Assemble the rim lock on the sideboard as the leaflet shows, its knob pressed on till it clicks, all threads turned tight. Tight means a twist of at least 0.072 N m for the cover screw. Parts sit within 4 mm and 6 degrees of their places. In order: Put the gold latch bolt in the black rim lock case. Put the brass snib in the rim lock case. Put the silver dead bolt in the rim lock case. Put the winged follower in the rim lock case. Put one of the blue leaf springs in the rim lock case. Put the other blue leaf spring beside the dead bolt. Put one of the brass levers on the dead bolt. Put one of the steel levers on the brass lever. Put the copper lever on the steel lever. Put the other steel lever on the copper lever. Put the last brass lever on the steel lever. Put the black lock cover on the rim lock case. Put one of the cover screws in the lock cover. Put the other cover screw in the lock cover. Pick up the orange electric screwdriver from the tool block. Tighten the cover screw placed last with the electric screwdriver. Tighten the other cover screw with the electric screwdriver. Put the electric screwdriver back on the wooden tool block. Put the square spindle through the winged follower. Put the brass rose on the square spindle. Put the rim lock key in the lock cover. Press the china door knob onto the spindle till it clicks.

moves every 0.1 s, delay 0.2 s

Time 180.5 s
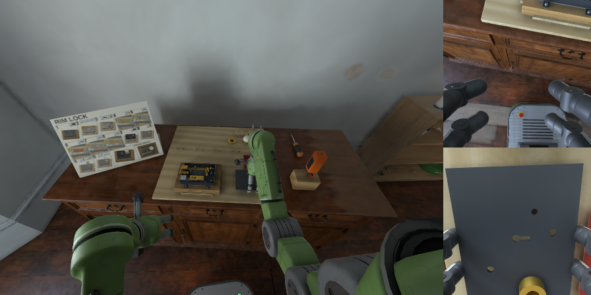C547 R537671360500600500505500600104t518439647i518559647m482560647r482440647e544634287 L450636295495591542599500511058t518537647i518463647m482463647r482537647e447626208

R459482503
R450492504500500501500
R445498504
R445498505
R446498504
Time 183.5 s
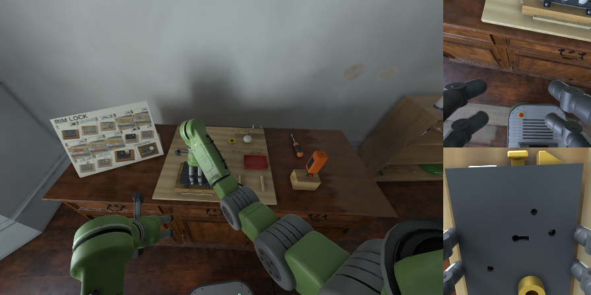C547 R474666366498600499506501600104t518439648i518559647m482559647r482439647e515621303 L450636295495591542599500511058t518537647i518463647m482463647r482537647e447625208

R501502498
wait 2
R502502498t500509501i500485502m500483502r500521502
Rt500507501i500487502m500485502r500519502
Rt500506501i500489502m500487502r500517502
R501502498i500489501m500488501r500516501
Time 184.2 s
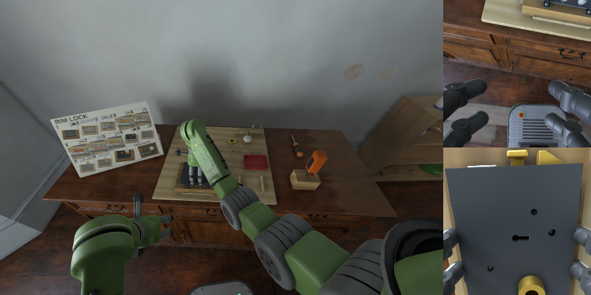C547 R474666367497600499506501600105t518439648i518559647m482559647r482439647e515621303 L450636295495591542599500511058t518537647i518463647m482463647r482537647e447626208

Rt500505501i500489501r500515502
Ri500490501
Rt500504501m500488502r500514502
Rt500504500
R501498499i500491501m500489501
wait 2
Rm500489502
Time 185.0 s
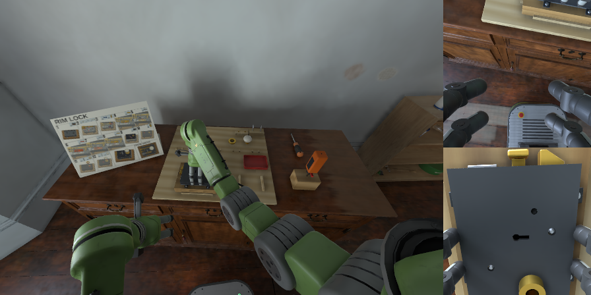C547 R474666366498600499506501600106t518438647i518560647m482560647r482439647e515621303 L450636295495591542599500511058t518537647i518463647m482463647r482537647e447626208

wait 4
Rr500513502
R501500499t500502501i500496501m500495501r500506501
R501501498t500499500i500501500m500501500r500500501
Rr500499500
Rt500498500i500501500m500501500r500499500
R501500499t500498500i500502500m500502500r500498500
Rt500497500i500503500m500503500r500497500
Rt500493500i500508500m500508500r500492500
Rt500494499r500493500
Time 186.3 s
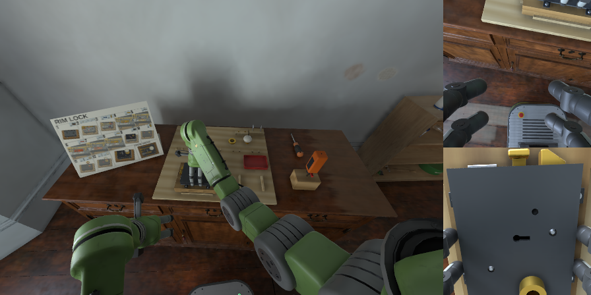C547 R474667366498600499506501600112t518435647i518563647m482564647r482436647e515621303 L450636295495591542599500511058t518537647i518463647m482463647r482537647e447626208

Ri500505500
hold
hold
hold
hold
R501490499
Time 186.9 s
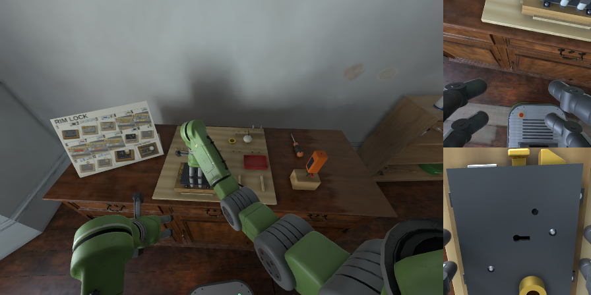C547 R474667366498600499506501600126t518429646i518572647m482571647r482429647e515621303 L450636295495591542599500511058t518537647i518463647m482463647r482537647e447626208

R501481499
R501476499
R501478498
R501486499
R501495499
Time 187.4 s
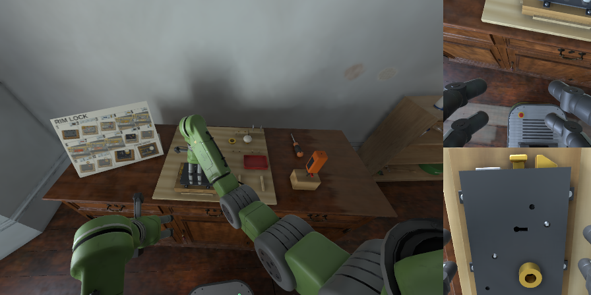C547 R474660366497600499506501600126t518429646i518572647m482571647r482429647e514620303 L450636295495591542599500511058t518537647i518463647m482463647r482537647e447626208

hold
R501499499
B500500501
B501496507
B504489519
B507480533
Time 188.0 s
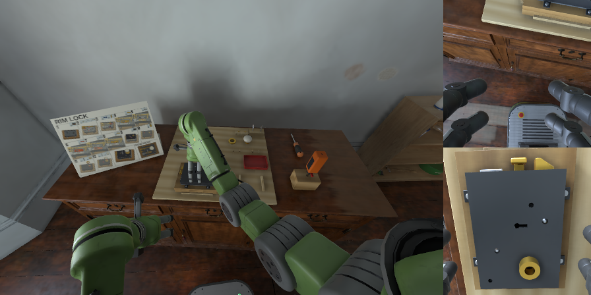C547 R474657366498600499506501600126t518429646i518572647m482571647r482429647e514618304 L450636295495591542599500511058t518537647i518463647m482463647r482537647e447626208

B509472546
B511465557
B514460567
B516456574
B517453578
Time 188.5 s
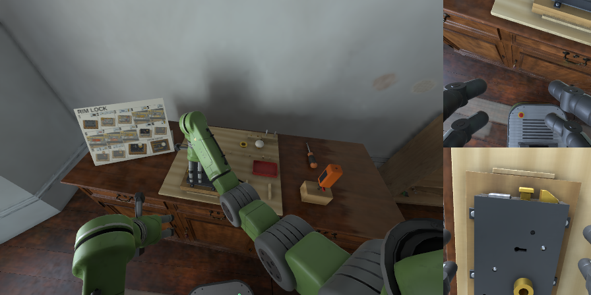C547 R475658367498600499506501600126t518429646i518572647m482571647r482429647e515618303 L451636296495591542599500511058t518537647i518463647m482463647r482537647e445625209

B518453579
B518454578
B516456575
B514460568
B512465559
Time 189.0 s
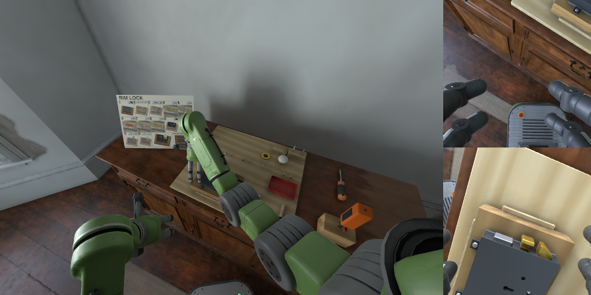C547 R474657366497600499506501600126t518429646i518572647m482571647r482429647e513618303 L450636295495591542599500511058t518537647i518463647m482463647r482537647e444626209

B510471548
B507478536
B504487522
hold
hold
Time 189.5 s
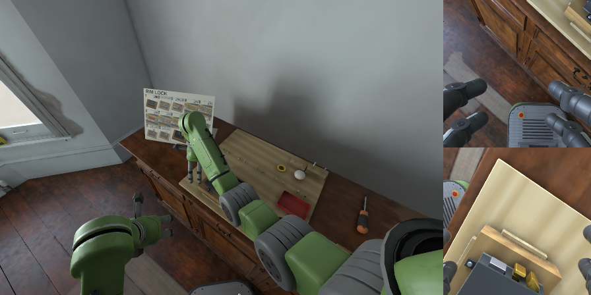C547 R473657366497600499506501600126t518429646i518572647m482571647r482429647e513618304 L450636295495591542599500511058t518537647i518463647m482463647r482537647e446626208

hold
hold
hold
hold
hold
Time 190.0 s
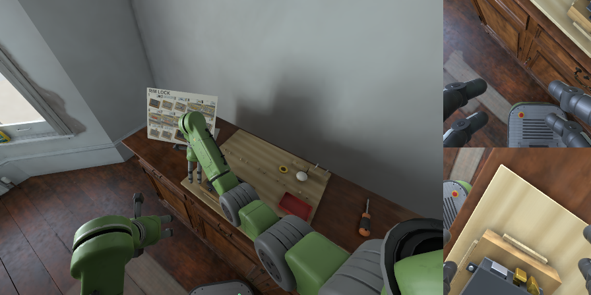C547 R474657366498600499506501600126t518429646i518572647m482571647r482429647e515618304 L450636295495591542599500511058t518537647i518463647m482463647r482537647e448626208

hold
hold
hold
R509500500500501500500t500505500i500496500m500497500r500503500
R520500503500502501500t500511500i500491500m500491500r500509500
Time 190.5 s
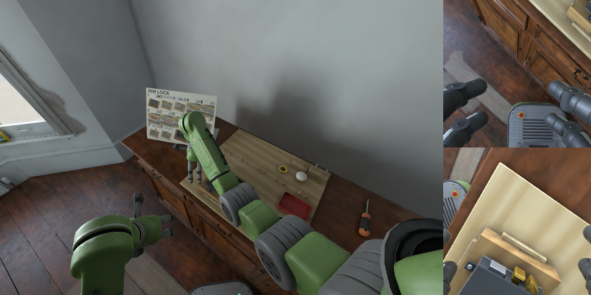C547 R474658366497600499506501600126t518429646i518572647m482571647r482429647e514618304 L450636295495591542599500511058t518537647i518463647m482463647r482537647e447626208

R533501506501504502500t500512500i500489500m500489500r500511500
R543502508501505502500t500509500i500489499m500489499r500511499
R551503509501505502500t500505500i500489499m500490499r500511499
R554503510501506502500t500504500i500489500m500489500r500511500
R555503510501506502500t500505500i500487499m500488499r500512499
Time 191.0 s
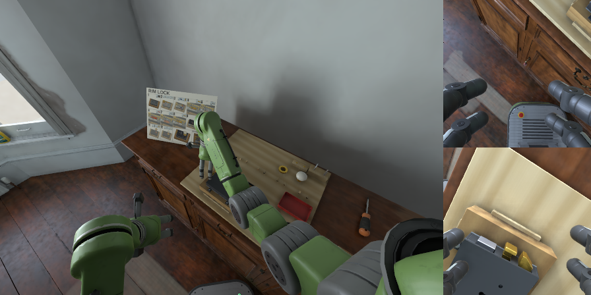C547 R488658369495600500512500599099t518443647i518557647m482557647r482443647e521622303 L450636295495591542599500511058t518537647i518463647m482463647r482537647e447626208

R555503510500506502500t500506500i500487495m500487495r500513495
R554502511501506502500t500508500i500487490m500488490r500513490
R554503511501506502500t500508499i500487486m500487486r500513486
R555504510501506502500t500509495i500489489m500489489r500511489
R555503510501506502500t500509491i500490494m500489494r500510494
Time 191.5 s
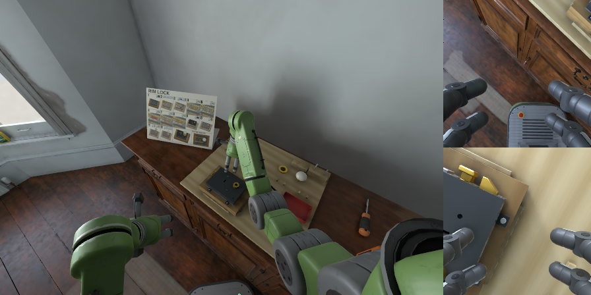C547 R516660375491600503522500597068t518452647i518536639m482537639r482463639e535626303 L450636295495591542599500511058t518537647i518463647m482463647r482537647e447626208

R554503510501506502500t500509488i500491498m500490498r500509498
R555503510501506502500t500511489i500489500m500489500r500511500
R554503510501507502500t500510493i500495500m500495500r500505500
R554503510501507502500t500508497i500495500m500495500r500505500
R554502511502506502500t500508499
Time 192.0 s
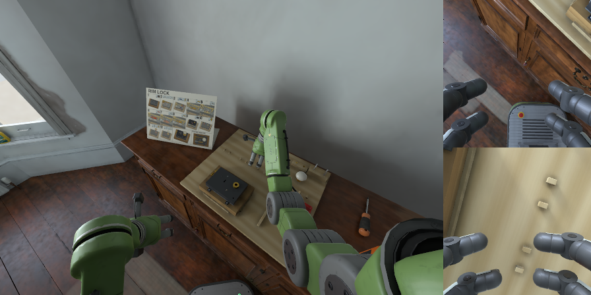C547 R544662381487599505533500594035t518469632i518520631m482520631r482479631e548627305 L450636295495591542599500511058t518537647i518463647m482463647r482537647e447626208

R554502510502506502500
R554502510501506501500t500505500
R554503510501506501500t500505500
R554503510502506502500t500499500m500499500r500501500
R552504509502506502500t500501499i500496498m500496498r500504498
